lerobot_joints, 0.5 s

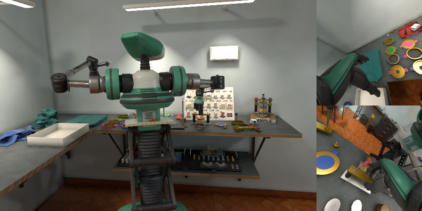R joints 68 79 -74 88 104 -111 -147, 336 -457 94, 0 0 -100, -93 38 0, 18, tips 14 29 124, 24 62 126, 7 62 125, -10 43 56, -22 42 51. L joints 81 95 -47 130 87 -82 37, 398 332 336, 0 1 -100, -100 -1 0, 96, tips 15 12 123, 21 -106 124, 4 -106 125, -13 -107 122, -28 -104 102. Torso joints 265. Base. Camera -1461 141 523, 97 -14 -19, -15 -99 -3
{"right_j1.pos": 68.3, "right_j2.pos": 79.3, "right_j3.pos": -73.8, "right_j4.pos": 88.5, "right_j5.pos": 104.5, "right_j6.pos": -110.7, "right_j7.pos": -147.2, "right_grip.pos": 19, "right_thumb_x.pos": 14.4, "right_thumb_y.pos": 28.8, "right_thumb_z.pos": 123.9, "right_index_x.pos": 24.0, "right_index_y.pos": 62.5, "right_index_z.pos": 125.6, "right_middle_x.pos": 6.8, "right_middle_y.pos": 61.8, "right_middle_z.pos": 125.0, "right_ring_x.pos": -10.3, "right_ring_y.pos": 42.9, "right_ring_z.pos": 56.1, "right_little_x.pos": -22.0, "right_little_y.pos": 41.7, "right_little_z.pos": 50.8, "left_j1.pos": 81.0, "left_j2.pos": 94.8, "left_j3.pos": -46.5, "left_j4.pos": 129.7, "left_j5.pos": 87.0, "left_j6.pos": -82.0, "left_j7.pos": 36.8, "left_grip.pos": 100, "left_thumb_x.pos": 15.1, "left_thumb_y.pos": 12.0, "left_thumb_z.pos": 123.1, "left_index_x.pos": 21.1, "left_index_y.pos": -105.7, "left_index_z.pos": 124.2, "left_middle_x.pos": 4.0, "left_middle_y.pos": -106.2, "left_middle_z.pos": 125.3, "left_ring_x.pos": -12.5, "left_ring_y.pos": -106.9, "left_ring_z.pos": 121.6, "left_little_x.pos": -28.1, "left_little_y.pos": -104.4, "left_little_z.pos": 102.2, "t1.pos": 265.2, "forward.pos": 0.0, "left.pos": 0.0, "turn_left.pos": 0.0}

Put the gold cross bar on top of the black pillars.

{"right_j1.pos": 68.0, "right_j2.pos": 79.0, "right_j3.pos": -73.9, "right_j4.pos": 88.1, "right_j5.pos": 104.3, "right_j6.pos": -110.3, "right_j7.pos": -147.5, "right_grip.pos": 4, "right_thumb_x.pos": 16.2, "right_thumb_y.pos": 54.1, "right_thumb_z.pos": 114.7, "right_index_x.pos": 23.0, "right_index_y.pos": 55.5, "right_index_z.pos": 123.6, "right_middle_x.pos": 4.8, "right_middle_y.pos": 44.8, "right_middle_z.pos": 115.9, "right_ring_x.pos": -10.7, "right_ring_y.pos": 42.5, "right_ring_z.pos": 55.7, "right_little_x.pos": -21.3, "right_little_y.pos": 40.9, "right_little_z.pos": 51.2, "left_j1.pos": 81.0, "left_j2.pos": 94.6, "left_j3.pos": -46.5, "left_j4.pos": 129.7, "left_j5.pos": 86.9, "left_j6.pos": -82.1, "left_j7.pos": 36.9, "left_grip.pos": 100, "left_thumb_x.pos": 15.1, "left_thumb_y.pos": 12.0, "left_thumb_z.pos": 123.1, "left_index_x.pos": 21.1, "left_index_y.pos": -105.7, "left_index_z.pos": 124.2, "left_middle_x.pos": 4.0, "left_middle_y.pos": -106.2, "left_middle_z.pos": 125.3, "left_ring_x.pos": -12.5, "left_ring_y.pos": -106.9, "left_ring_z.pos": 121.6, "left_little_x.pos": -28.1, "left_little_y.pos": -104.4, "left_little_z.pos": 102.2, "t1.pos": 265.2, "forward.pos": 0.0, "left.pos": -0.2, "turn_left.pos": 0.0}
